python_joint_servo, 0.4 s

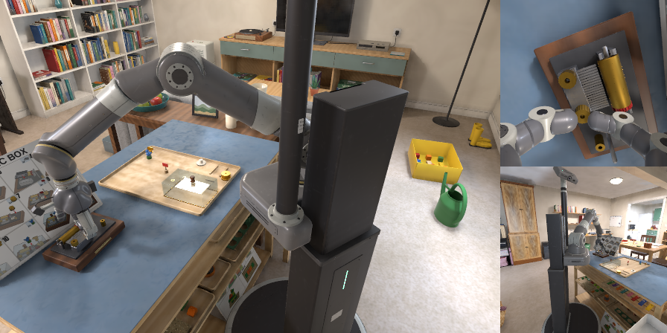R joints -67 50 -3 76 -15 63 32, 338 601 874, 0 0 -100, 97 24 0, 10, tips 0 -19 158, 30 113 167, 0 15 159, -30 110 168. Torso joints 747. Base. Camera -539 561 1566, 72 -45 -54, -53 -85 0
arm.servo_j([-1.166, 0.875, -0.046, 1.328, -0.255, 1.104, 0.565])
arm.gripper.move(0.010)
arm.move_thumb(0.000, -0.019, 0.158)
arm.move_index(0.030, 0.113, 0.167)
arm.move_middle(0.000, 0.015, 0.159)
arm.move_ring(-0.030, 0.110, 0.168)
torso.move(0.747)
base.move(0.000, 0.000, 0.000)

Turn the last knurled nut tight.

arm.servo_j([-1.125, 0.876, 0.023, 1.328, -0.325, 1.104, 0.308])
arm.gripper.move(0.018)
arm.move_thumb(0.000, -0.022, 0.157)
arm.move_index(0.030, 0.116, 0.164)
arm.move_middle(0.000, 0.019, 0.159)
arm.move_ring(-0.030, 0.113, 0.166)
